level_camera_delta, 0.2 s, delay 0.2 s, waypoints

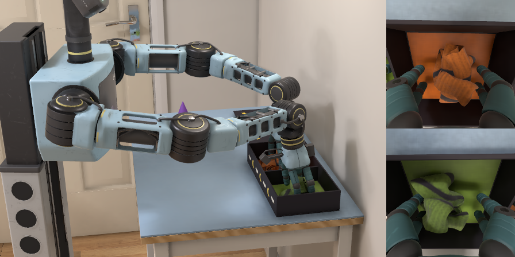R 260 833 1515, 16 99 2, -15 1 99, 96, tips 19 -57 131, 19 55 131, -19 55 131, -19 -55 131. L 236 832 1678, 0 100 0, -15 0 99, 95, tips 18 55 131, 19 -55 131, -19 -55 132, -19 55 131. Base. Camera 861, -1 39 92, 100 3 0

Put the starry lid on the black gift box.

R500452500500501501499t500501500i500502499m500501500r500499500 L500452501501501500498t500497500i500503500m500503500r500497500 B500500500
